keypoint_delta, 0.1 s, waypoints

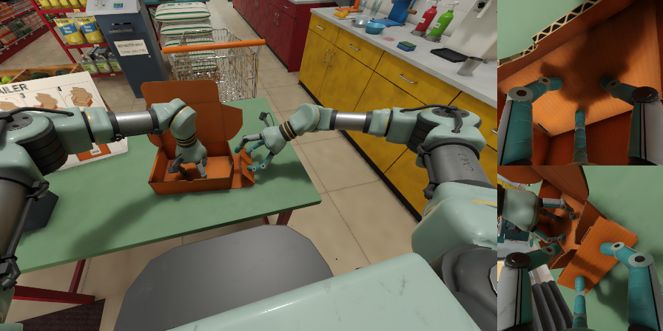R -9 471 431, -79 60 -8, 60 80 6, 69, tips 0 -41 147, 37 22 147, -38 21 147. L -186 531 409, 0 100 0, -99 0 -14, 66, tips 0 44 146, 35 -19 146, -34 -20 146. Base. Camera 548, 0 77 64, 100 0 0

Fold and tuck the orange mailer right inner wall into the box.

R507504500488481499508512501t500489500i512506500m493505500 L500501499492501498511501500t500500500i505495501m494497501 B500500500
